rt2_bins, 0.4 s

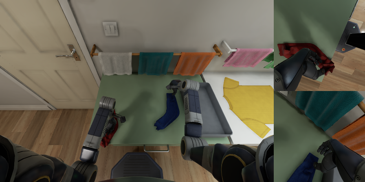R 579 -262 877, 0 0 -100, 100 5 0, 37, tips 15 21 124, 21 73 125, 4 73 125, -13 73 122, -28 76 109. L 282 187 850, -67 44 -59, -50 32 81, 21, tips 16 -28 125, 21 -65 125, 4 -64 125, -12 -64 122, -28 -66 109. Base. Head 0 55. Camera 105 -1 1558, 57 0 -82, 0 -100 0

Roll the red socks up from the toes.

0 128 128 128 128 128 128 156 128 128 128 128 128 128 128 128 128 128 128 128 128 128 128 134 123 133 117 109 128 167 127 132 127 128 123 128 128 123 128 128 123 128 128 123 128 128 128 128 128 128
